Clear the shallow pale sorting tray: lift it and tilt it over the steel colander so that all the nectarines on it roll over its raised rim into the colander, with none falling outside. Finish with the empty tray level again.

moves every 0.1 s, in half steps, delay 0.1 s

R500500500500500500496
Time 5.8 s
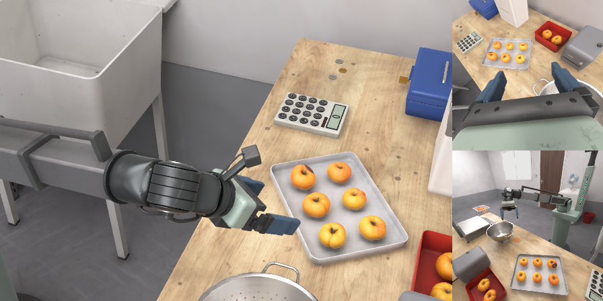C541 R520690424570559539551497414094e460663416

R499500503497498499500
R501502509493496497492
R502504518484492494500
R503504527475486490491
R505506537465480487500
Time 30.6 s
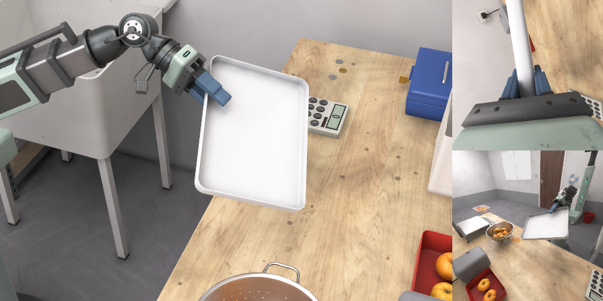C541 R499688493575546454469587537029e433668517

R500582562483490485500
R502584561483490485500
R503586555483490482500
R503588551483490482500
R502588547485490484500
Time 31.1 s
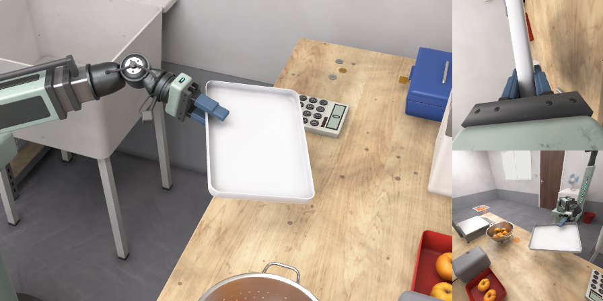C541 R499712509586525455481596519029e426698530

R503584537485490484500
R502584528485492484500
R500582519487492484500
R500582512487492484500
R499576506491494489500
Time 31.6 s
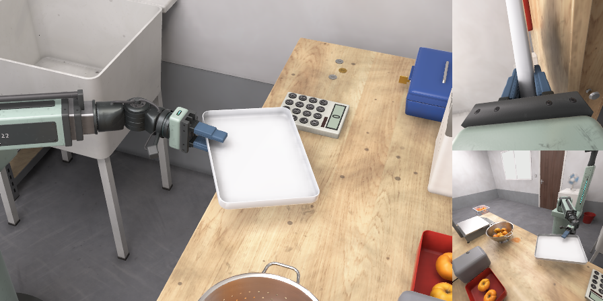C541 R500735517592506460496600504029e423727535

R499564503496498493500
R500546500
R500532500500500500500
R499522498
R499516498
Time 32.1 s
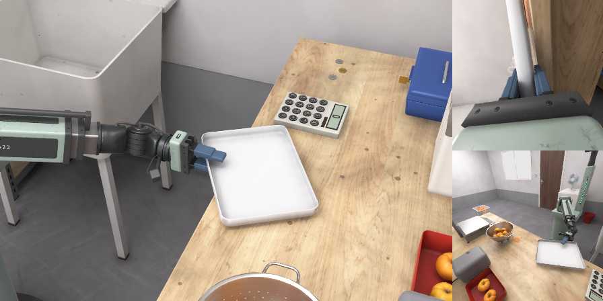C541 R499750518593501462499600501029e422743535

R500508500
hold
hold
R500500500498500501523
hold
hold
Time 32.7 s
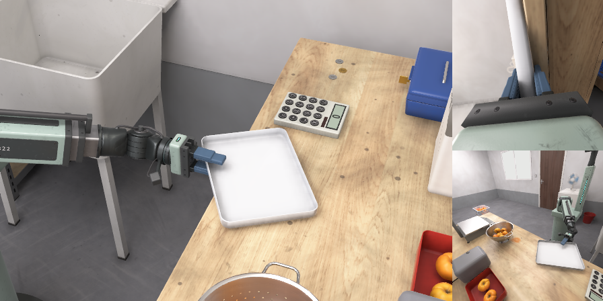C541 R499751518593500462500600500029e422745535

hold
hold
hold
hold
R492500503500506500500
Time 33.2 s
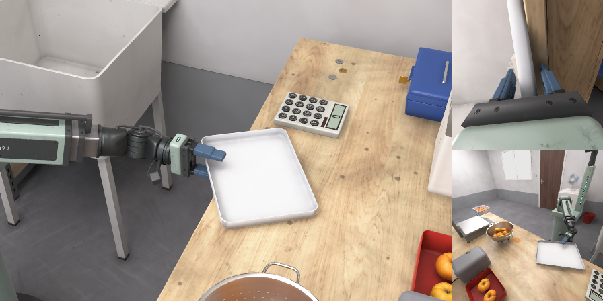C541 R499751518593500462500600500052e422745535

R484500505500516500500
R475500509500526500500
R467502515500536500500
R462502515500544500500
R459500518501546502500
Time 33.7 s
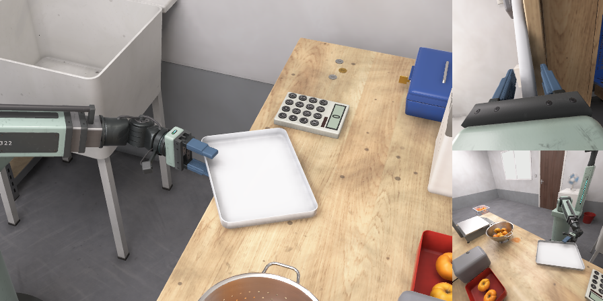C541 R493751520582500442500600500052e422745544

R451498520506542506500
R448496520512534511500
R463486513523520521500
R484476505534508526540
R496468501538502528540
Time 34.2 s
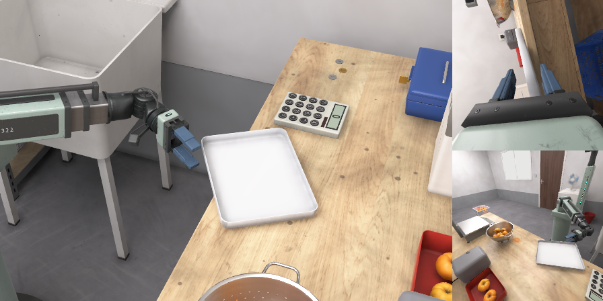C541 R482749525560518422488598514052e425738560

R498464501539500530540
R500458500538500528540
R503450501538500528540
R503442501535500527532
R502434499531500525500
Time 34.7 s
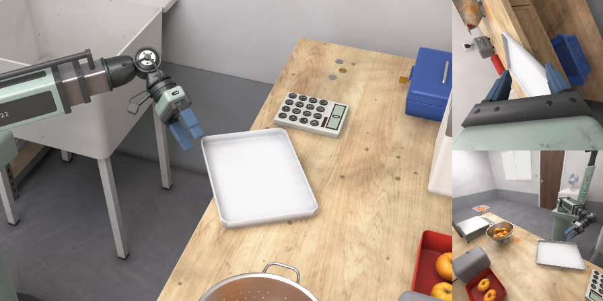C541 R482737525549560436463580547075e429709554

R502438499524500518500
R503448501518500512500
R502462499511500509500
R500476500505500504500
hold
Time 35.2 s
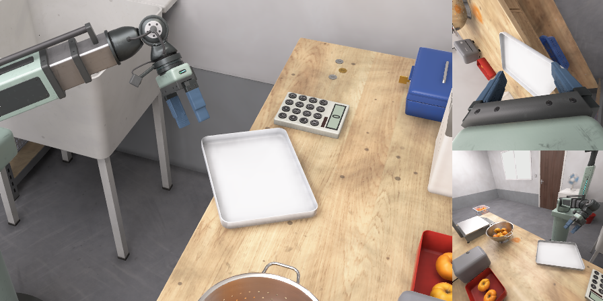C541 R482723525539577449453564560094e436686548

R500498500
hold
hold
hold
hold
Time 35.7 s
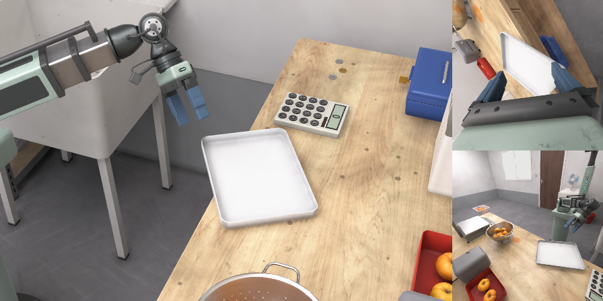C541 R482722525539577449453564560094e436685548

hold
hold
hold
hold
hold
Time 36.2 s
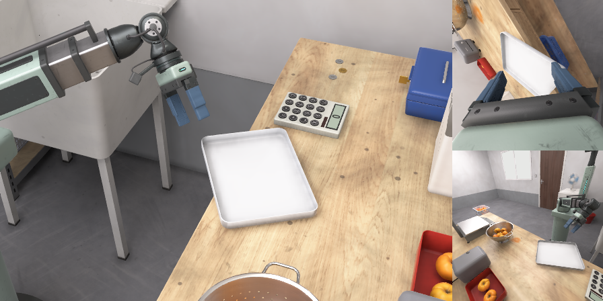C541 R482722525539577449453564560094e436685548

done
